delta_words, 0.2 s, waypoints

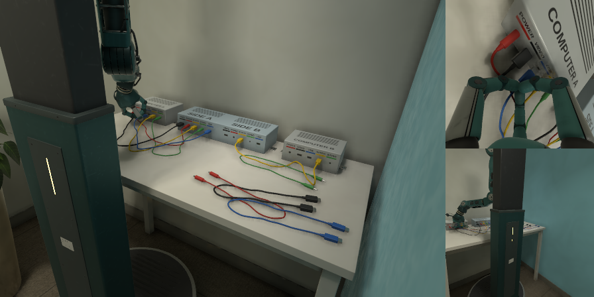R -333 420 1166, 30 86 41, 95 -27 -14, 1, tips 0 -10 136, 6 3 134, -9 5 137. Base. Camera 454, 2 43 90, 100 -5 0

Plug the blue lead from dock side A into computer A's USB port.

R right 3 down 1 away 5 tipaway 0 close 1t500507495i495497496m509495493 B500500500
